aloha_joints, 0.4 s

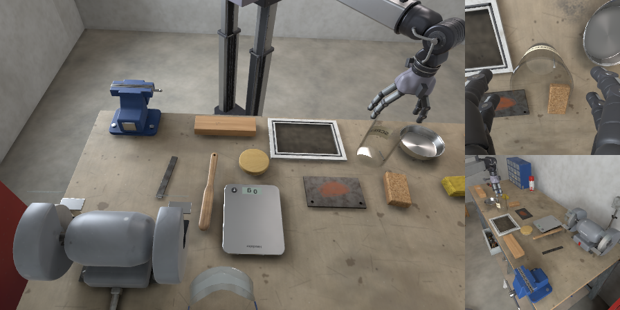R joints -81 210 237 0 -90 -49, 191 917 196, 0 0 -100, -65 76 0, 120, tips 18 -69 148, 18 67 148, -18 67 148, -18 -67 148. Torso joints 955. Camera 1013 1024 796, -45 -42 -78, -72 70 4
[-1.417, 0.210, 0.237, 0.002, -1.567, -0.855, 0.95, 0.018, -0.069, 0.148, 0.018, 0.067, 0.148, -0.018, 0.067, 0.148, -0.018, -0.067, 0.148, 0.955]

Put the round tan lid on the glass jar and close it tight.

[-1.406, 0.207, 0.234, 0.002, -1.567, -0.849, 0.96, 0.018, -0.066, 0.147, 0.018, 0.069, 0.147, -0.018, 0.069, 0.147, -0.018, -0.068, 0.147, 0.955]
